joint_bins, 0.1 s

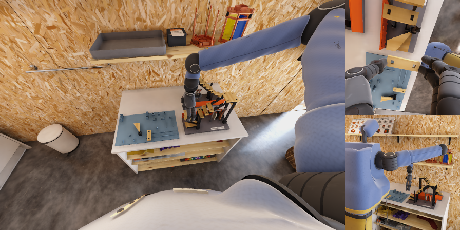R joints 102 39 -119 119 -67 -1 -21, 639 -192 189, -1 1 -100, -99 -13 1, 83, tips 0 -50 177, 15 59 178, -15 52 179. Torso joints 795. Head -9 52. Camera 132 -17 844, 61 -9 -79, -15 -99 0

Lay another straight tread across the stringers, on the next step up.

133 135 126 128 126 131 121 114 128 128 128 128 128 128 128 128 128 129 128 128
